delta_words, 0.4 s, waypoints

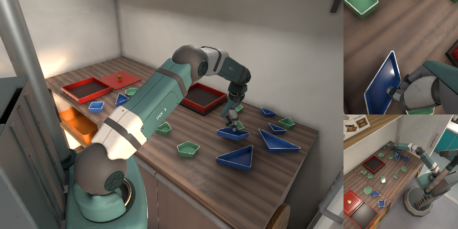R 296 584 774, 49 80 -35, -63 60 49, 0, tips 35 53 119, 21 49 121, 5 41 64. Base. Camera 640, 1 56 83, 100 -1 0

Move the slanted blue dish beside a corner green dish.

R down 29 away 1 tipnear 1 cw 1 tipleft 1t491503499i499498500m500500500 B500500500
